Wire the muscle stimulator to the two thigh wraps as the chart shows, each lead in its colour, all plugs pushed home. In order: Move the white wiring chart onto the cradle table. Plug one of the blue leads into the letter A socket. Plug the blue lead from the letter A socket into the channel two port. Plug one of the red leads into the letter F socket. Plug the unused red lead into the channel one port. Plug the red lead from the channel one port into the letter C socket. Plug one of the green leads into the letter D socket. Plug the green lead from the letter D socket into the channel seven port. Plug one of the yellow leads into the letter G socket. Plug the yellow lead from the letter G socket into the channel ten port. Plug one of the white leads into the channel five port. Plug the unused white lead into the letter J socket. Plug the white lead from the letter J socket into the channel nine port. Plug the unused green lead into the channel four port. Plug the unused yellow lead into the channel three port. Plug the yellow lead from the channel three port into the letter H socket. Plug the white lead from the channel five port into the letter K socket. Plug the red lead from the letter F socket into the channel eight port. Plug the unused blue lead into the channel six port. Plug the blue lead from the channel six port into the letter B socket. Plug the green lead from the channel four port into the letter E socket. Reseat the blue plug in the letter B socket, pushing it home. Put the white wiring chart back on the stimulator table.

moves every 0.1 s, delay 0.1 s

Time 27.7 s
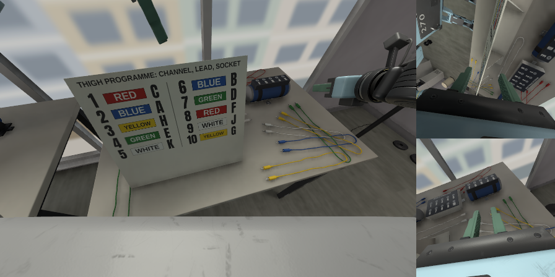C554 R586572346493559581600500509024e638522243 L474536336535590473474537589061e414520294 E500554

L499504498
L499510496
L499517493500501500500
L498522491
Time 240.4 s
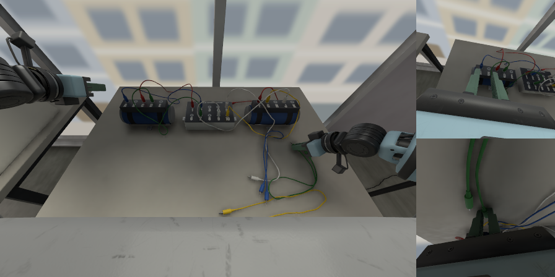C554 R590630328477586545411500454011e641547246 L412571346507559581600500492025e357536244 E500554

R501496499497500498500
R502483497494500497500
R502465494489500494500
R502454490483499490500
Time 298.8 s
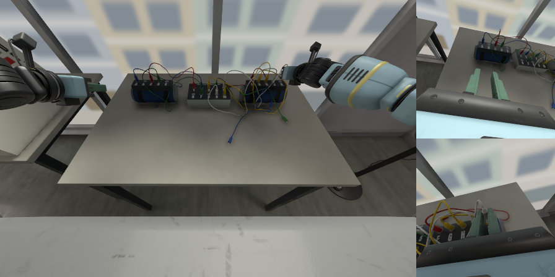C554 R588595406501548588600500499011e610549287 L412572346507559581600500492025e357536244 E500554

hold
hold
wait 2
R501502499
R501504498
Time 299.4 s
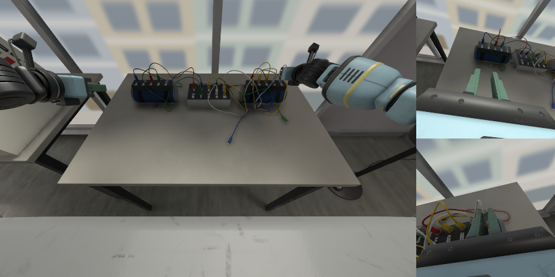C554 R588596408501548588600500499011e609550288 L412572346507559581600500492025e357536244 E500554

R500504498499500500500
R500504499
R500504500499500500500
R500505500
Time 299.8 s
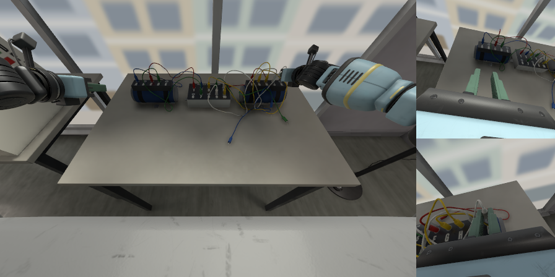C554 R588597407501549587600500499011e609551287 L412572346507559581600500492025e357536244 E500554

R500504501
R500505501
R500504501
R500505500
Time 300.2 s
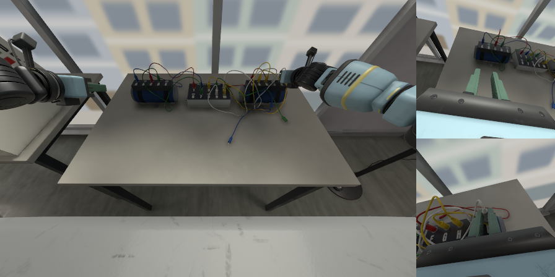C554 R588599407501549587600500499011e608551288 L412572346507559581600500492025e357536244 E500554

R500508500
R500511500
R500512501
R501514501
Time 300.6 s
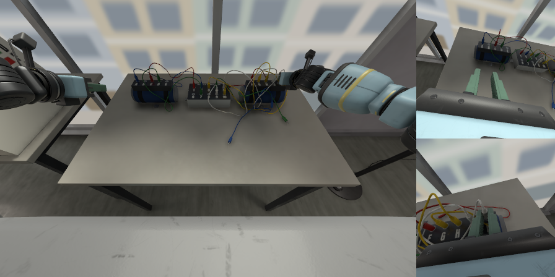C554 R588601407501549587600500499011e608553288 L412572346507559581600500492025e357536244 E500554

R501517501
R501520501
R500521501
R500525501
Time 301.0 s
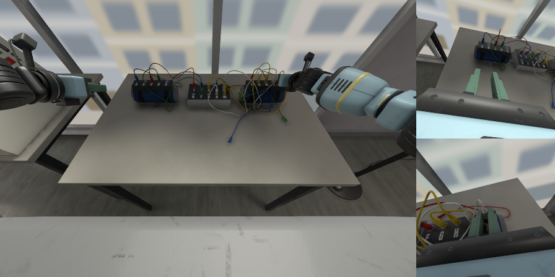C554 R588602408501547588600500499011e608555289 L412572346507559581600500492025e357536245 E500554

hold
R500525500
hold
hold
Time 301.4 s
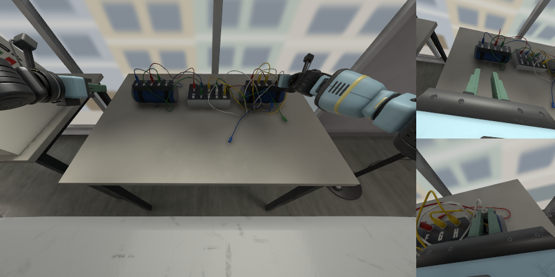C554 R588603408501546589600500499011e608556289 L412572347507559581600500492025e358536245 E500554

R500525500
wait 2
R500512500496500500500
R500500500e500489501
R500498500497500500500e500490500
Re499495501
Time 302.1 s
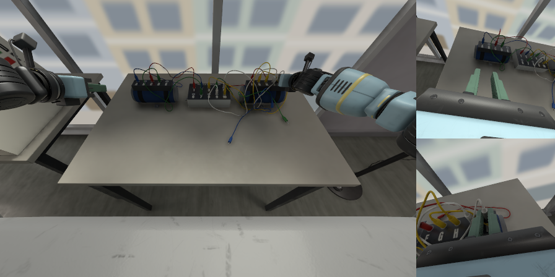C554 R588602407501547588600500499011e608554288 L412572346507559581600500492025e357536244 E500554

R500497499
hold
hold
hold
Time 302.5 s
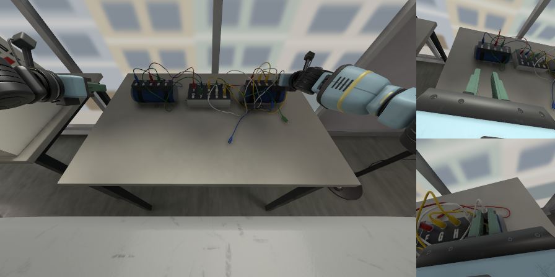C554 R588602407501549587600500499011e608553288 L412572346507559581600500492025e357536244 E500554

R500500500
R500502500499500500500
R500504500
R500506500
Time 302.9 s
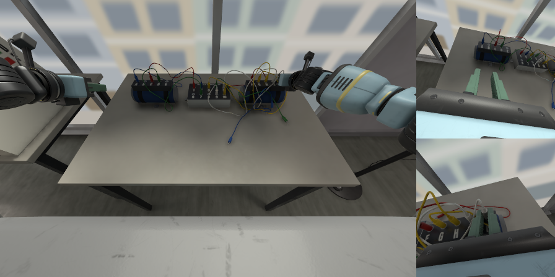C554 R588603408501549587600500499011e607553289 L412572346507559581600500492025e357536244 E500554

R500509500
R500512500
hold
hold
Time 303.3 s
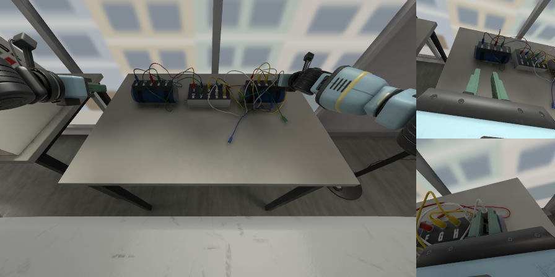C554 R588603408501548588600500499011e607554289 L412572346507559581600500492025e357536245 E500554

hold
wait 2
R500512500498500500510
hold
hold
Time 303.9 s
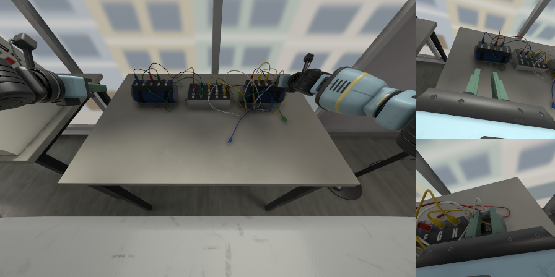C554 R588603408501548588600500499020e607554289 L412572346507559581600500492025e357536245 E500554

hold
R500504497
R499495490500500500500
R499483478501500500504
R500470467500500500500
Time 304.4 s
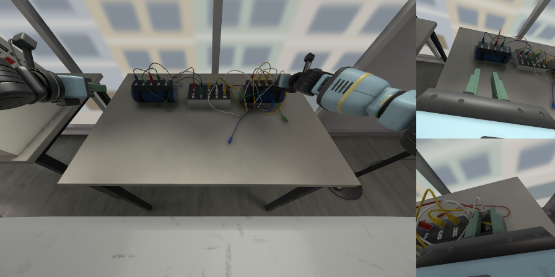C554 R588603406501548588600500498021e610554287 L412572346507559581600500492025e357536244 E500554

R501467467495500500500
R500469474487500500500e513471488
R499471481482500500500e503473496
R498470484480499500500
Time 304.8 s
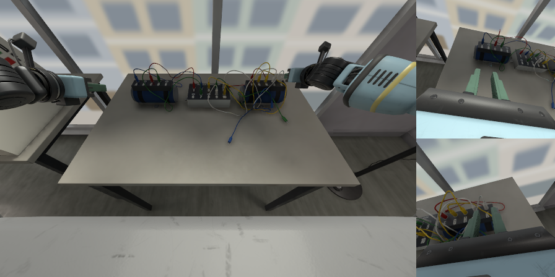C554 R588589393502555584600500498025e620545279 L412572346507559581600500492025e357536244 E500554

R499471485480499500500
R499475489486500500500
R499485493492500500500
R500494497496500500500
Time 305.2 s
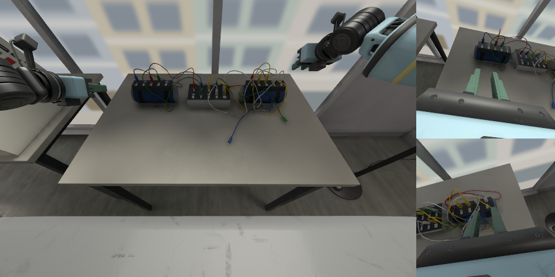C554 R588577387501574567600500499025e618535280 L412572346507559581600500492025e357536244 E500554

hold
hold
hold
B506500500
